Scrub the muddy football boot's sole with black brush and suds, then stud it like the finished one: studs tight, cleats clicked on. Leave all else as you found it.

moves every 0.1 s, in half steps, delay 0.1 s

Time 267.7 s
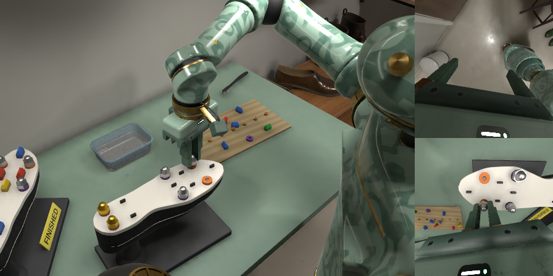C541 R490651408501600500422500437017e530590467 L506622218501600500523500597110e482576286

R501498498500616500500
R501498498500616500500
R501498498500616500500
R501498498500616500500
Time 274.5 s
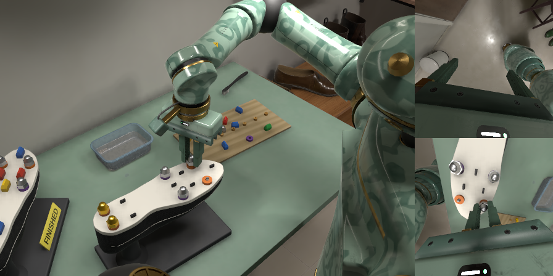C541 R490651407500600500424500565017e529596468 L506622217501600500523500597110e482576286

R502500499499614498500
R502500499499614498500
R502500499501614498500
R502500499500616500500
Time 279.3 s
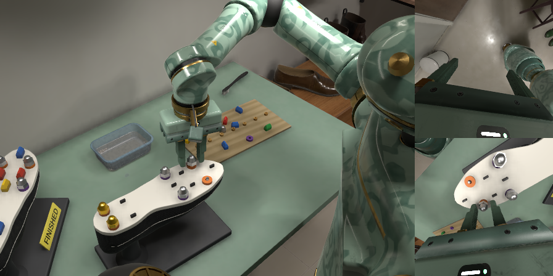C541 R490651408500600500416500446029e530590467 L506622217501600500523500597110e482576286

R500498500500402500470
R501498498500478500500
R501500498500562500500
R502500501500606500500
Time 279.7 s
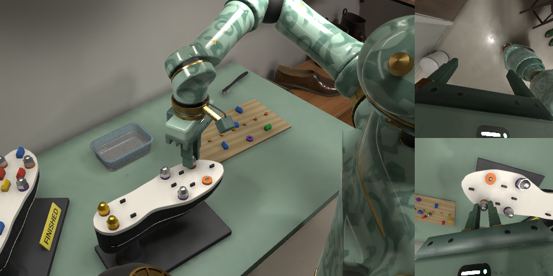C541 R490651408500600500443500418017e530589467 L506622217501600500523500597110e482576286

R502500499500616500500
R501500498501616498500
R501500498501616498500
R501500498500614500500
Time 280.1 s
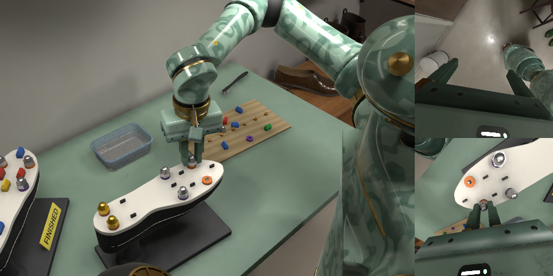C541 R490651408500600500401500487017e530592467 L506622218501600500523500597110e482576286

R501500498500614500500
R501500498500614500500
R499500498498614499500
R499500498498616499500
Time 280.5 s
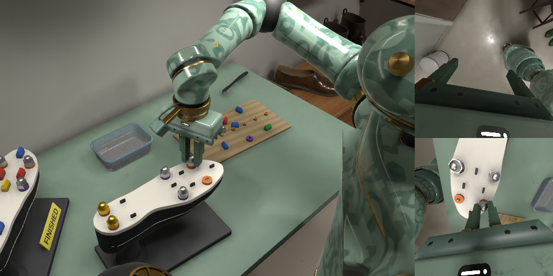C541 R490651408500600500424500565017e529596468 L506622218501600500523500597110e482576286

R498500499500614500500
R498500499500614500500
R498500499500614500500
R498500499500614500500
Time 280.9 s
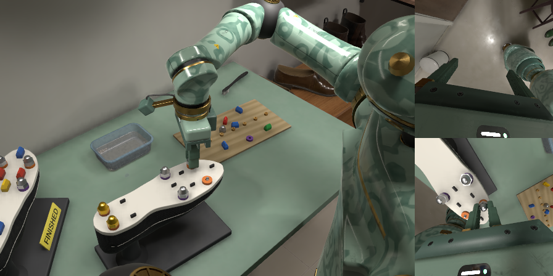C541 R490651407500600500496500600017e529600468 L506622217501600500523500597110e482576286

R498500499500616500500
R498500499498614499500
R498500501498614499500
R498500501500614500500
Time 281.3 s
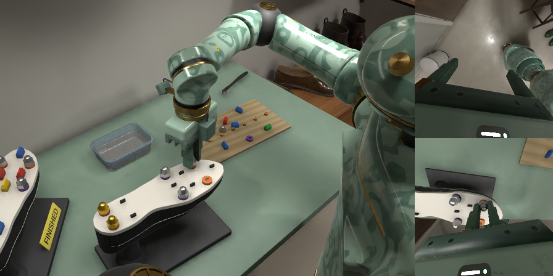C541 R490651407500600500571500570017e528604468 L506622217501600500523500597110e482576286

R498500501501616498500
R498500501501616498500
R499500502500616500500
R499500502500614500500
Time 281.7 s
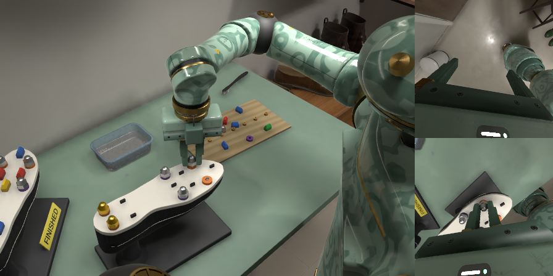C541 R490651407500600500600500494017e527609467 L506622217501600500523500597110e482576286

R499500502501614498500
R499500502501614498500
R501500502498606499512
R502500501498566499500
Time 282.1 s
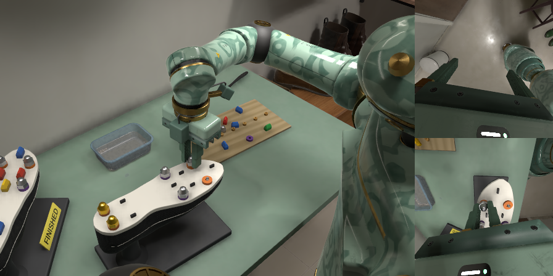C541 R490651407500600500564500423017e526615466 L506622217501600500523500597110e482576286

R502500501500526500500
hold
hold
hold
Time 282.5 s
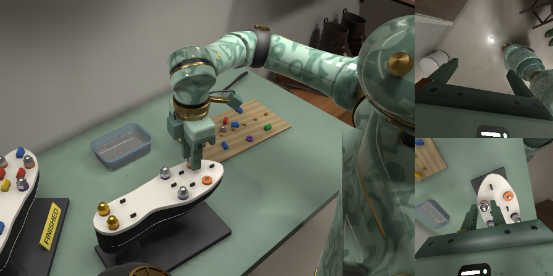C541 R490651407500600500546500411029e526616466 L506622217501600500523500597110e482576286

hold
R500498500500454500500
R500498500500408500500
R502498501500386500500
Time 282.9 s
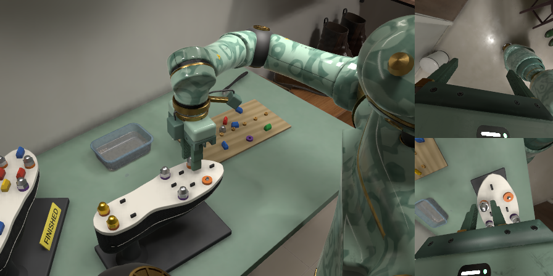C541 R490651407500600500565500424029e526613467 L506622217501600500523500597110e482576286

R502498501499386502500
R500498500499384502500
R501498498499384502500
R500500500500388500500
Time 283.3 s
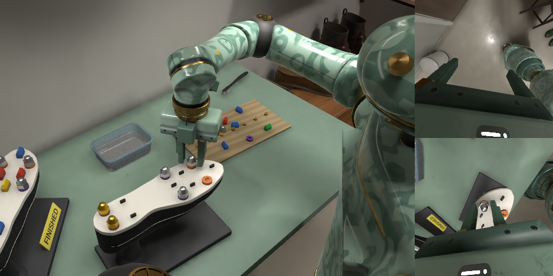C541 R490651407500600500600500497029e527607468 L506622217501600500523500597110e482576286

R502500501500386500500
R502498501499386502500
R502498501499386502500
R502498501499388502500
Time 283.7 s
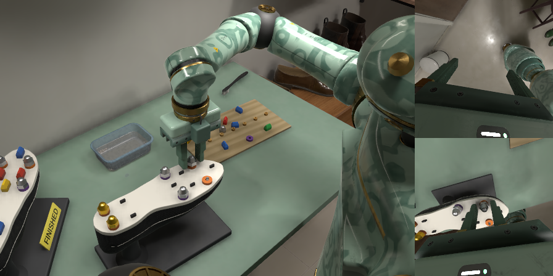C541 R490651407500600500569500572029e528602468 L506622217501600500523500597110e482576286

R500498500499386502500
R500500500499384502500
R500500500499386502500
R502498501500386500500
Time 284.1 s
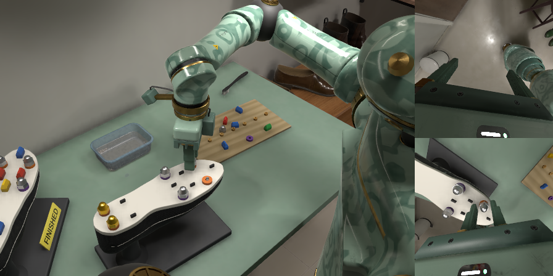C541 R490651407500600500494500600029e529598468 L506622217501600500523500597110e482576286

R502498501500386500500
R500498500499386502500
R500500500499384502500
R500498500499386502500
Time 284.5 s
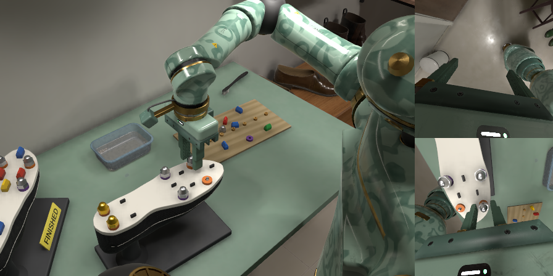C541 R489651407500600500422500562029e529594467 L506622217501600500523500597110e482576286

R502498501499386502500
R502500501499386502500
R502500501500386500500
R500498500500386500500
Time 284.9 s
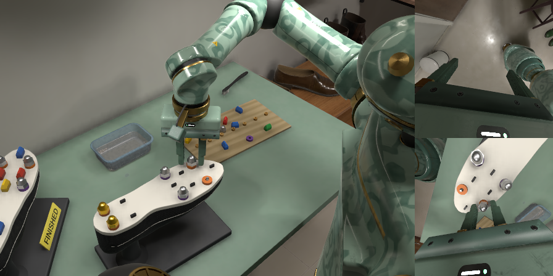C541 R490651408500600500401500484029e530591467 L506622217501600500523500597110e482576286

R501498498500386500500
R502500501499384502500
R502500501499400502470
R500498500500480500500
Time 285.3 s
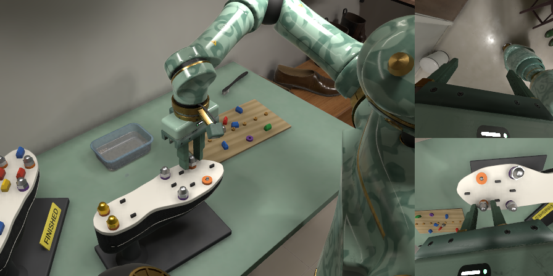C541 R490651408500600500445500416029e531588467 L506622217501600500523500597110e482576286

R500498500501564498500
R500498500500606500500
R500498500500614500500
R501498498501614498500
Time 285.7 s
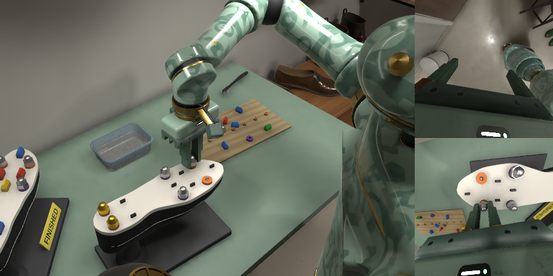C541 R490651408500600500416500446017e530590467 L506622218501600500523500597110e482576286

R501498498501616498500
R501498498500616500500
R501498498500614500500
R499498498500614500500
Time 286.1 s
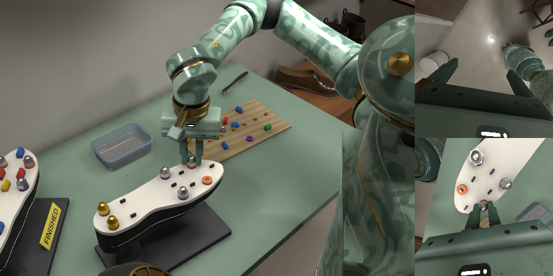C541 R490651408500600500404500527017e530594467 L506622218501600500523500597110e482576286

R499498498500614500500
R499498498500614500500
R498498499500614500500
R498498499498614499500
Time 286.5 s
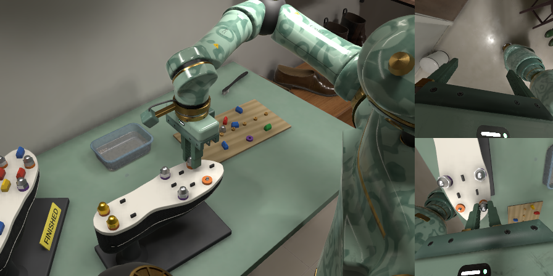C541 R490651407500600500455500589017e529597468 L506622218501600500523500597110e482576286

R498498499498616499500
R498498499500616500500
R498498499500614500500
R498498499500614500500
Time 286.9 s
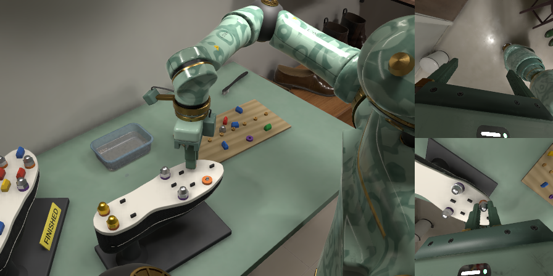C541 R490651407500600500536500593017e528602468 L506622217501600500523500597110e482576286

R498498499500616500500
R498498499500614500500
R498498499499614498500
R498498501499616498500
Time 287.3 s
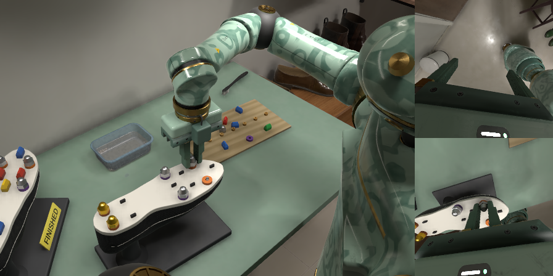C541 R490651407500600500593500536017e527606468 L506622217501600500523500597110e482576286

R499498502500614500500
R499498502500614500500
R500498500501614498500
R500498500501612498500
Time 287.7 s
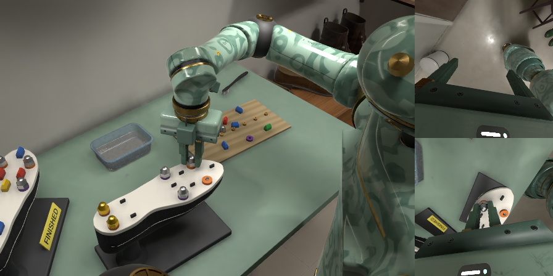C541 R490652407500600500589500455017e527612467 L506622217501600500523500597110e482576286

R500498500500602500512
R500498500500564500500
hold
hold
